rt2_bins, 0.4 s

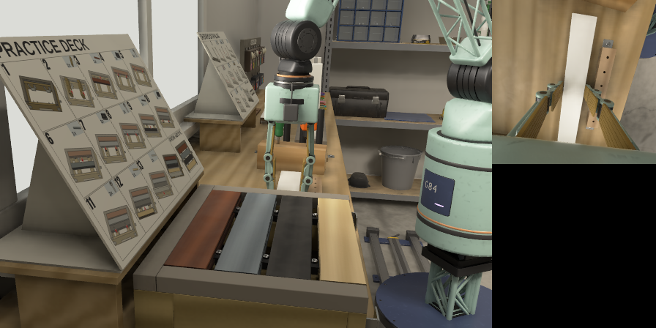R 700 106 26, 0 0 -100, -87 49 0, 60. Base. Camera 1185 1057 388, -35 -89 -28, -93 36 3

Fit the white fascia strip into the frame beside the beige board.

0 128 128 128 128 128 128 190 128 128 128
